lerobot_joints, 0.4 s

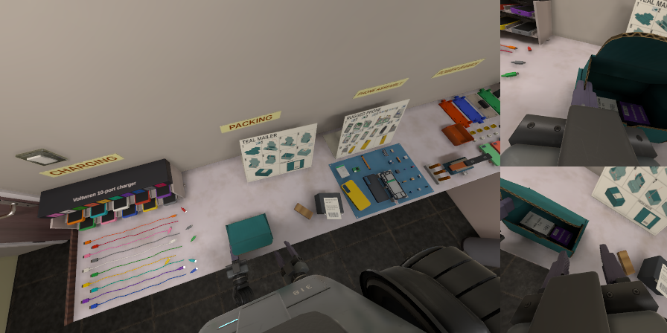R joints -37 32 -73 106 70 -5 -18, 94 -127 1033, 78 6 -62, 40 -81 42, 56. L joints -24 5 -65 53 75 24 42, 177 85 949, 97 -4 -23, -4 -100 2, 2. Torso joints 740. Base. Head -20 69. Camera 213 -19 1847, 34 -12 -93, -34 -94 0
{"right_j1.pos": -37.3, "right_j2.pos": 31.9, "right_j3.pos": -73.3, "right_j4.pos": 106.2, "right_j5.pos": 70.1, "right_j6.pos": -4.9, "right_j7.pos": -18.5, "right_grip.pos": 59, "left_j1.pos": -23.7, "left_j2.pos": 4.7, "left_j3.pos": -65.0, "left_j4.pos": 52.7, "left_j5.pos": 74.8, "left_j6.pos": 24.3, "left_j7.pos": 41.7, "left_grip.pos": 2, "t1.pos": 740.0, "forward.pos": 0.0, "left.pos": 0.0, "turn_left.pos": 0.0, "pan.pos": -20.1, "tilt.pos": 68.8}

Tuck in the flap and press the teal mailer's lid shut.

{"right_j1.pos": -36.6, "right_j2.pos": 33.2, "right_j3.pos": -73.2, "right_j4.pos": 116.9, "right_j5.pos": 70.0, "right_j6.pos": -15.2, "right_j7.pos": -43.6, "right_grip.pos": 59, "left_j1.pos": -23.7, "left_j2.pos": 4.7, "left_j3.pos": -65.0, "left_j4.pos": 52.6, "left_j5.pos": 74.4, "left_j6.pos": 24.1, "left_j7.pos": 41.7, "left_grip.pos": 0, "t1.pos": 740.9, "forward.pos": 0.0, "left.pos": 0.1, "turn_left.pos": 0.0, "pan.pos": -20.1, "tilt.pos": 68.8}
